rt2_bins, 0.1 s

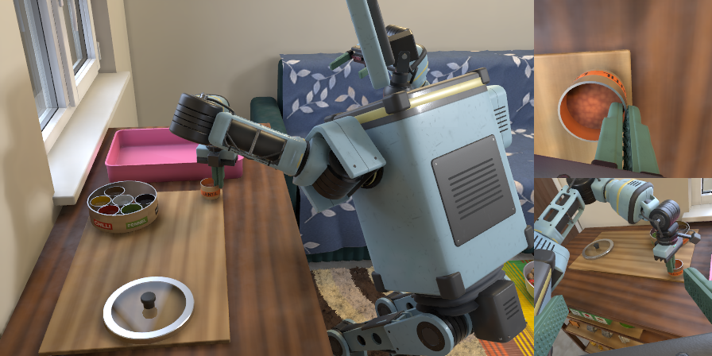R 365 -60 1196, 1 95 -30, 100 -3 -6, 110. L 499 305 882, 0 -1 -100, -74 -68 1, 4. Base. Camera -640 995 1625, 70 -53 -48, -60 -80 1

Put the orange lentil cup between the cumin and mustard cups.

0 128 128 128 128 128 128 0 130 132 141 128 128 128 254 128 128 128
